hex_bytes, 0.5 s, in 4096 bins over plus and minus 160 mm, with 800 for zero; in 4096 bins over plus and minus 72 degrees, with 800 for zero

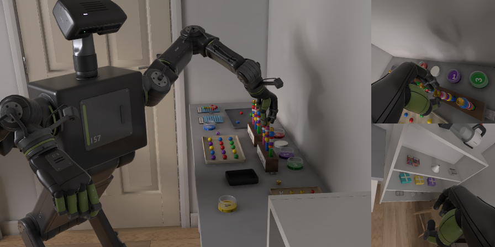R -218 421 674, 1 100 0, 82 -1 -57, 13, tips 17 27 106, 18 67 107, 7 44 74, -10 40 66, -21 39 60. L 274 495 1390, 0 100 0, -66 0 -75, 19, tips 15 -30 124, 23 -63 126, 6 -64 125, -10 -41 66, -22 -39 59. Base. Camera 660, -1 34 94, 100 4 0

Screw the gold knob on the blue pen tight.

80580A802800800800DD080080080080080080080080080080080080080080080080E7FD80D7FC804657FFF80179480180187B7F5800864801800800800800800800800800800
